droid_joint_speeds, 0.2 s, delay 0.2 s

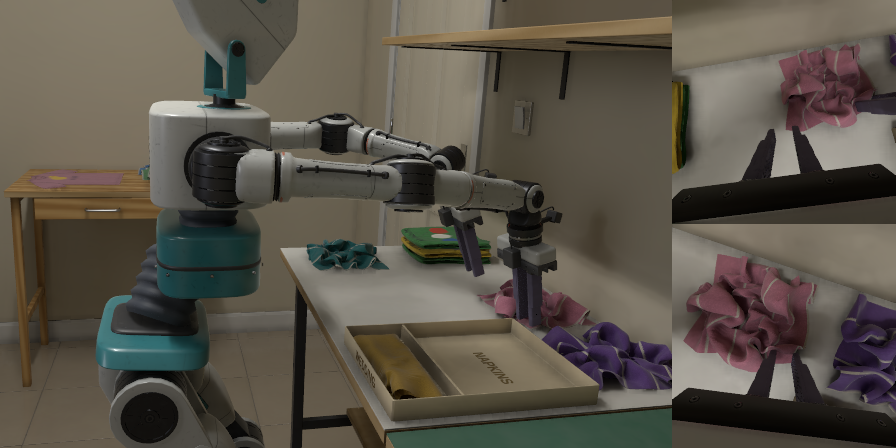R joints 88 5 -104 32 -82 70 -164, 685 -127 20, 19 5 -98, 18 -98 -1, 28. L joints 92 12 -99 64 79 -72 55, 646 63 66, 34 0 -94, -1 -100 0, 31. Torso joints 308. Base. Camera -30 -1318 513, 23 94 -23, 97 -23 5

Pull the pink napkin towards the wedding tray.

[-0.03, -0.06, 0.01, -0.11, 0.01, -0.01, -0.05, 0.78, 0.00, 0.00, 0.00, 0.00, 0.00, 0.00, 0.00, 0.76, 0.000, 0.000, 0.000, 0.00]
